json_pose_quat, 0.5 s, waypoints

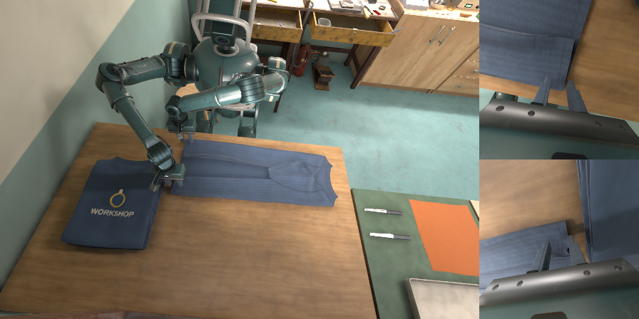R 518 -112 844, 0 7 -100, 7 -100 -7, 32. L 298 -126 842, -1 7 -100, 6 -100 -7, 30. Base. Camera 881 145 1663, -54 -2 -84, -15 99 7
{"right": {"position": [0.518, -0.112, 0.844], "rotation": [0.033, -0.999, -0.037, -0.002], "gripper": 0.032}, "left": {"position": [0.298, -0.126, 0.842], "rotation": [0.037, -0.999, -0.029, 0.002], "gripper": 0.030}, "base": [0.000, 0.000, 0.000]}

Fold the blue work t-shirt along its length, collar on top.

{"right": {"position": [0.518, -0.115, 0.819], "rotation": [0.036, -0.999, -0.032, -0.006]}, "left": {"position": [0.296, -0.130, 0.818], "rotation": [0.037, -0.999, -0.031, 0.002]}}
